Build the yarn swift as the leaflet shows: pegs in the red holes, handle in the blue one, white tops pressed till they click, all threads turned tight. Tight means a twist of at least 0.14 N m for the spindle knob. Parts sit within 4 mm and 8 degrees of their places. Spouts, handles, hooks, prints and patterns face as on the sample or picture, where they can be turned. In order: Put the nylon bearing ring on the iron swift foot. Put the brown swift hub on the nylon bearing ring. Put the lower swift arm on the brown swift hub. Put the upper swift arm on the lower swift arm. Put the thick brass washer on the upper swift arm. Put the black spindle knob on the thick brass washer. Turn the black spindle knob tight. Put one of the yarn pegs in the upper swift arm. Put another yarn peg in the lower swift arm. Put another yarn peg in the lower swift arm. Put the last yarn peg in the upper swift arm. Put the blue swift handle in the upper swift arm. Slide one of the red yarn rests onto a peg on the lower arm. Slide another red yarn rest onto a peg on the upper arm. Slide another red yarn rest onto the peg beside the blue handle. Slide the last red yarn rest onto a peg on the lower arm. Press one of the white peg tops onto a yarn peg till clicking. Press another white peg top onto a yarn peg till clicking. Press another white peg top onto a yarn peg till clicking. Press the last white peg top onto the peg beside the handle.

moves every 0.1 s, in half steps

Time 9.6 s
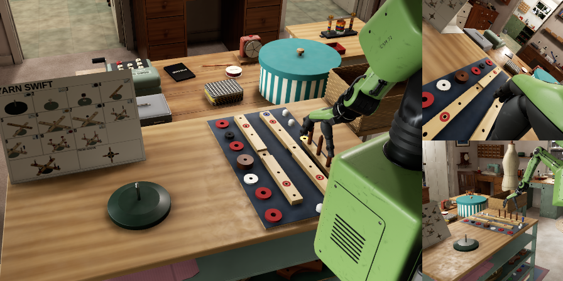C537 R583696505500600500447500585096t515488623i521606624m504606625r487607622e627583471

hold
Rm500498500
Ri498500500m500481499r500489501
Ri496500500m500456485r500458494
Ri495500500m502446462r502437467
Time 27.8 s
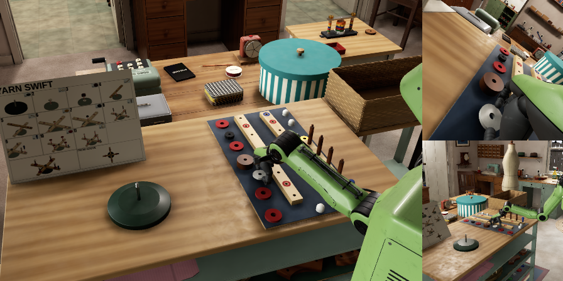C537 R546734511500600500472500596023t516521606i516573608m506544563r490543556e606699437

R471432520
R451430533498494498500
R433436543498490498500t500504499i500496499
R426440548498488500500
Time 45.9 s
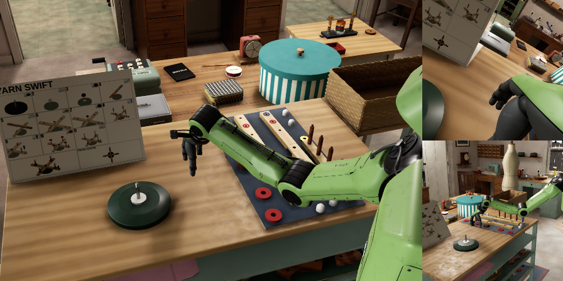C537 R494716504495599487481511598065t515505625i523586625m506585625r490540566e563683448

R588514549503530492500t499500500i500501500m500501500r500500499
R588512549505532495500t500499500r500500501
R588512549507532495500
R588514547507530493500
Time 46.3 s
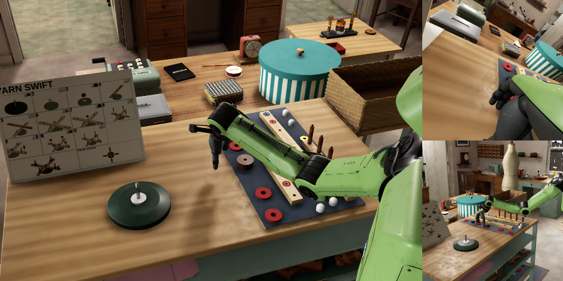C537 R513719515497600492506508600064t515507625i523586625m506586625r490540566e574684453

R588514547507530495500
R584512545509528495500
R573510539508524497500
R554506528507518497500
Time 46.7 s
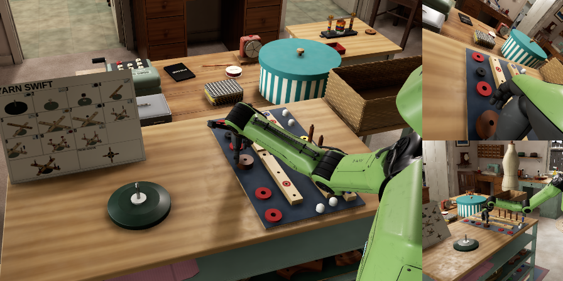C537 R531722525499600498526502596064t515508625i523586625m506586625r490540566e584683457

R528502514504508499500
hold
hold
hold
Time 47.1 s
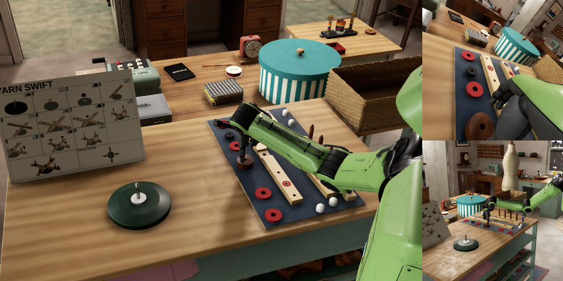C537 R534722527500600500530500595064t515508625i523586625m506586625r490540566e586682458

R502518500500498500500
R502534500500494500500
R500540498500492500500
R500536498500492500500t500503500i500496500m500496500
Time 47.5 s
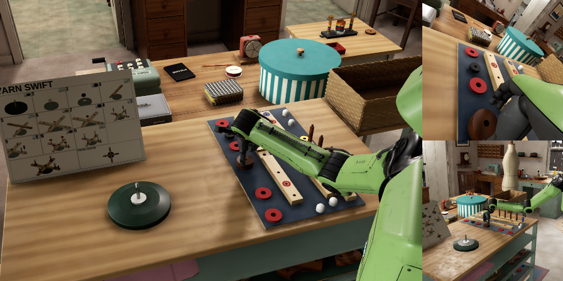C537 R535728527500600500526500596064t515508625i523586625m506586625r490540566e587684457

R500530498500494500500t500504500i500495500m500495500
R500520500500494500500t500504500
R500510500t500503500
Rt500510499i500495500m500495499r500500498
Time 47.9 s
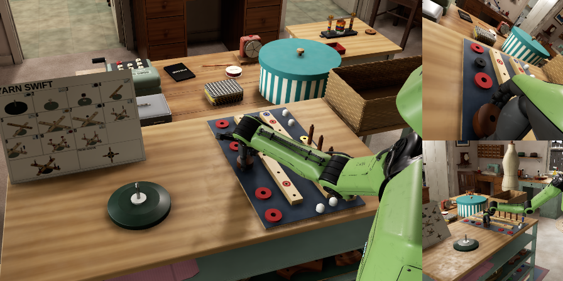C537 R535733527500600500522500597055t515512625i523582625m506581625r490540566e588685456

Rt500502500i500498500m500498500r500500499
Rt500507499i500495499m500495499r500500498
Rt501514498i499491499m500492499r500500497
Rt501521496i499489499m500490498
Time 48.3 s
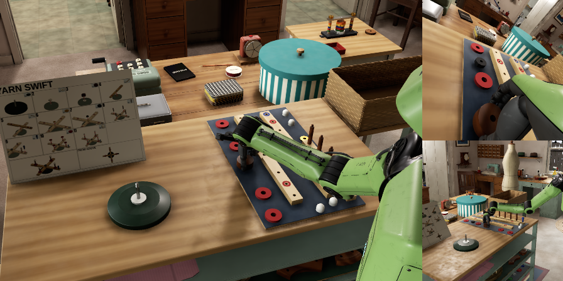C537 R535733527500600500523500597047t515516624i524579625m506578625r490540564e588685456

Rr500500497
Rt502522496i499488499m500489498r500500497
Rt502521496
Ri499488498r500501497
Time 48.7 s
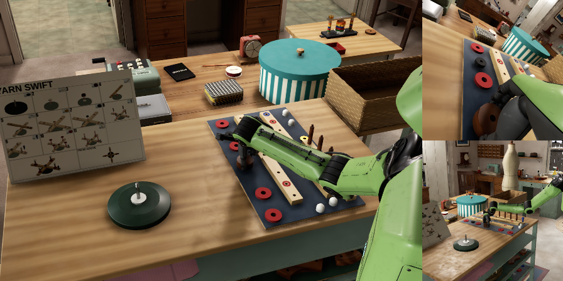C537 R535733527500600500523500597046t515516624i524578626m506577625r490540560e588685456

hold
hold
R494474497500504500500r500501498
R483450491498504500500
